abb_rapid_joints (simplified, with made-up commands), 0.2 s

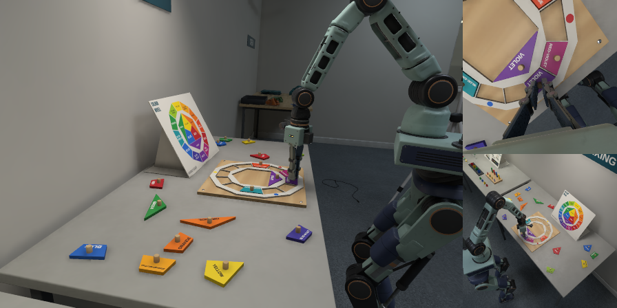R joints -21 37 2 120 -6 23 42, 414 156 46, 1 -1 -100, -25 -97 1, 12. Torso joints 376. Base. Camera 158 1180 427, 43 -85 -29, -89 -46 4
MoveAbsJ [-20.7,37.5,2.3,119.7,-5.7,22.7,41.9], v10, fine, tool0;
g_MoveTo 12.2;
Set_torso [375.6];
Set_base [0.0,0.0,0.0];

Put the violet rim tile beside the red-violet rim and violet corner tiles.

MoveAbsJ [-19.8,37.5,2.9,119.4,-5.3,23.4,41.3], v20, fine, tool0;
g_MoveTo 31.7;
